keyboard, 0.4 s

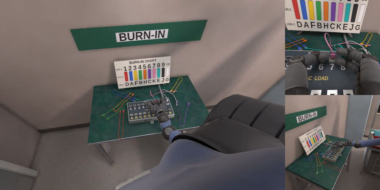R 104 864 655, -12 43 89, 99 0 13, 16, tips 0 -20 159, 15 19 160, -15 19 160. Base. Head -35 50. Camera 952, 0 77 64, 100 0 0

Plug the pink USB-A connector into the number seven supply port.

> d1 r7 s2 index 0 -1 0
